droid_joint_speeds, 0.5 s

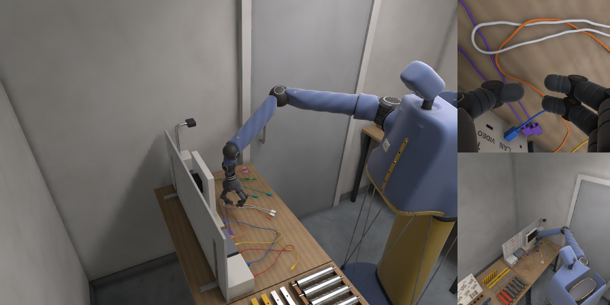R joints 94 27 -120 76 -62 18 -16, 873 -199 74, -10 11 -99, -91 39 14, 22, tips 0 -23 159, 15 22 160, -15 21 160. Torso joints 792. Base. Camera 974 1208 1389, -4 -83 -56, -100 7 -3

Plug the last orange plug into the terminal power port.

[0.07, 0.00, -0.16, -0.05, 0.02, -0.03, -1.17, 0.85, 0.000, 0.000, 0.000, 0.000, 0.000, 0.000, 0.000, 0.000, 0.000, -0.001, 0.000, 0.000, 0.000]
